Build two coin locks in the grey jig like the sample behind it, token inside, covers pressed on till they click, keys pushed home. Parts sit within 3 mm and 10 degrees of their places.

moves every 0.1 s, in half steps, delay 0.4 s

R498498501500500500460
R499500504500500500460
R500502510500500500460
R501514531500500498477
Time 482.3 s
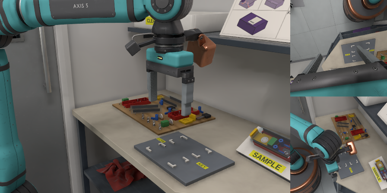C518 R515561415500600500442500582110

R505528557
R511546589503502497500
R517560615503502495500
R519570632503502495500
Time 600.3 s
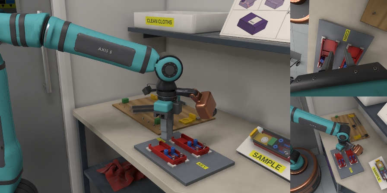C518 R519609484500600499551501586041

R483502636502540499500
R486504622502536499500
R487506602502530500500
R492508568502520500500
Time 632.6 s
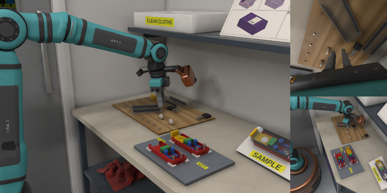C518 R517608559514599508536487592019

R477500636518556500500
R478504622516552500500
R481504602515544499500
R487504569510530500500
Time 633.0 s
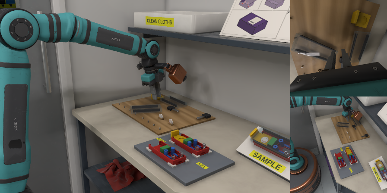C518 R513608585519598512567479571019

R492504539508516500500
R496500516504506501500
hold
hold
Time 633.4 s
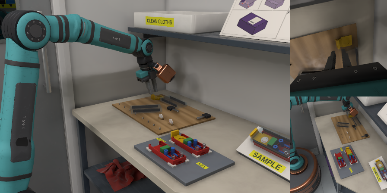C518 R510610605523596514584473547019

hold
hold
hold
R501498496
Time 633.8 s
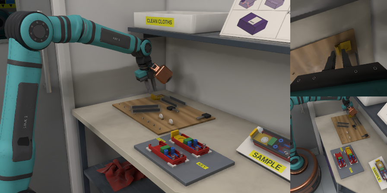C518 R510610607523596515586473544019

R501498494
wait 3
R500500498500502502500
R500502498499502504500
R500510498493504511500
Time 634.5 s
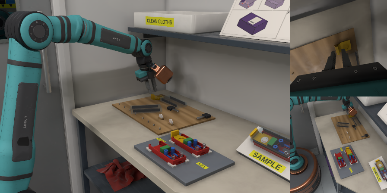C518 R510610606523596515586473544019

R499516498487502518500
R500522500484502525500
R500522500483500529500
R500516498484500525500
R499512498487500518500
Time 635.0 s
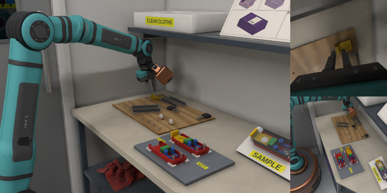C518 R510611606519597513587477543019

R499506496493500511500
R499502498
hold
hold
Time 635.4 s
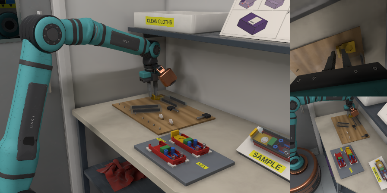C518 R510616607503600502590496544019

R499498498500500500480
hold
hold
hold
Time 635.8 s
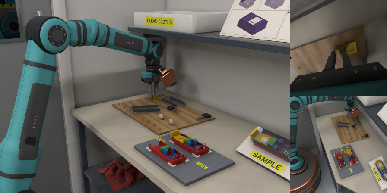C518 R510616606500600500590500544019

hold
hold
R500494498500500498500
R499490498504500493500
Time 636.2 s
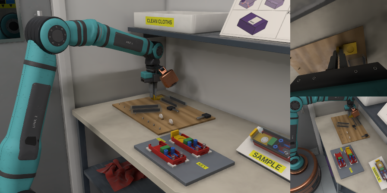C518 R510617606500600500590500544006

R497476497513500482500
R495464495520500470500
R494454490528502460500
R494456484532504454500
R495464462527510465500
R495474437521518481500
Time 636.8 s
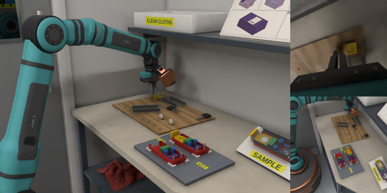C518 R510614606509599506589489544006

R499486403515530499500
R498490376510538511500
R498492357506542518500
R498492351505544522500
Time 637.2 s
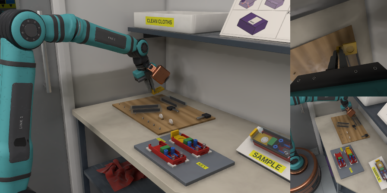C518 R509607600531593521586463535006

R498494349503546521500
R498494347503548521500
R498494349501548521500
R498494349501548521500
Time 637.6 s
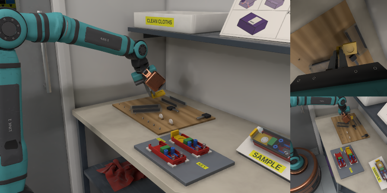C518 R508606577528594519595470510006

R498496349499546520500
R498496349497548520500
R498496349496548517500
R498496349496548517500
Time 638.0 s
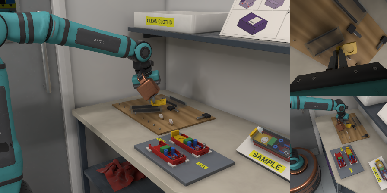C518 R508606550521597514596482480006

R496496349496548517500
R498496349494550517500
R498496349494550515500
R497496353492548515500
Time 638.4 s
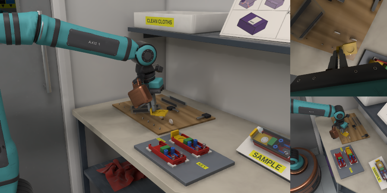C518 R508605523513599509588493453006

R497500370493542513500
R498504392493536511500
R500504426494524507500
R498502456495514505500
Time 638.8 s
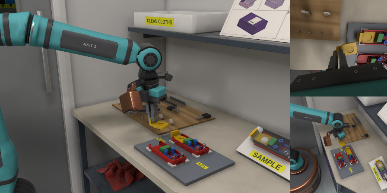C518 R507605496505600504570499428006

R498500481
hold
hold
hold
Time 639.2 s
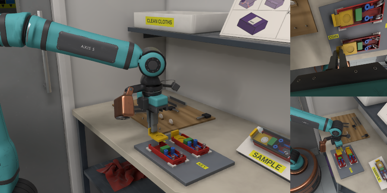C518 R507606480500600501556500417006

hold
hold
R498498501
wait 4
R498502500
R498506500500502500500
R498510500
R498510500
R498508500
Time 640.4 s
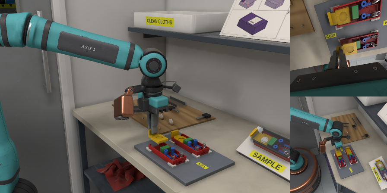C518 R507606480500600500555500417006

R498508501
R498508501
R498510500
R498510500
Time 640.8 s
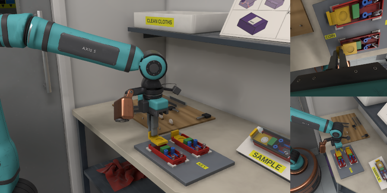C518 R507608480500600500555500416006

R498510500
R495506503
R495504503
R495502503
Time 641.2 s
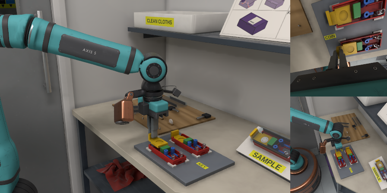C518 R507611480500600500555500416006

R498502501
R498504501
R498508500
R498510500
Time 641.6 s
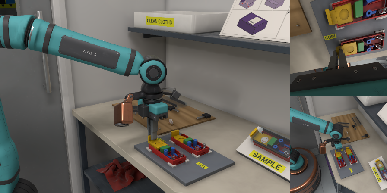C518 R507612480500600500555500416006

R500510498
hold
hold
hold
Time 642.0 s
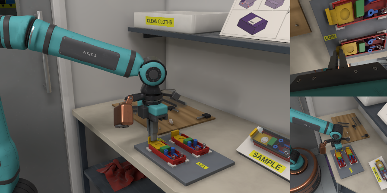C518 R507614480500600500555500416006

R496498499500500500510
R498498500500500500509
hold
hold
hold
